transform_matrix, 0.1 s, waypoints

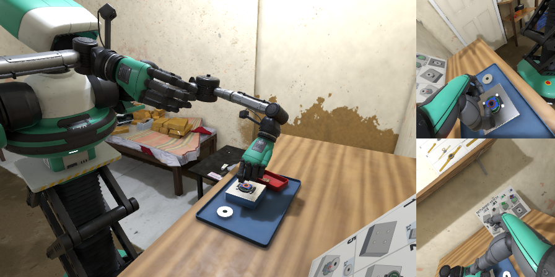R 450 116 399, 43 83 -35, 88 -48 -6, 96, tips 15 -12 123, 21 106 124, 4 106 125, -13 107 122, -28 104 102. L 484 328 72, -14 -1 -99, -11 99 1, 22, tips 17 -21 107, 17 -72 108, 7 -43 74, -10 -40 66, -21 -39 59. Base. Camera 851 -250 502, -62 68 -39, 75 66 -3
right matrix: 0.218 0.876 0.430 0.450 0.281 -0.478 0.832 0.116 0.934 -0.061 -0.351 0.399; gripper: 0.096; thumb: 0.015 -0.012 0.123; index: 0.021 0.106 0.124; middle: 0.004 0.106 0.125; ring: -0.013 0.107 0.122; little: -0.028 0.104 0.102
left matrix: -0.984 -0.113 -0.141 0.484 -0.112 0.994 -0.010 0.328 0.141 0.006 -0.990 0.072; gripper: 0.022; thumb: 0.017 -0.021 0.107; index: 0.017 -0.072 0.108; middle: 0.007 -0.043 0.074; ring: -0.010 -0.040 0.066; little: -0.021 -0.039 0.059
base: 0.000 0.000 0.000

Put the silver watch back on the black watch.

right matrix: 0.218 0.876 0.430 0.450 0.281 -0.478 0.832 0.116 0.935 -0.061 -0.351 0.399
left matrix: -0.984 -0.113 -0.141 0.484 -0.112 0.994 -0.010 0.327 0.141 0.006 -0.990 0.072; gripper: 0.044; thumb: 0.018 -0.005 0.122; index: 0.018 -0.093 0.124; middle: 0.005 -0.056 0.106
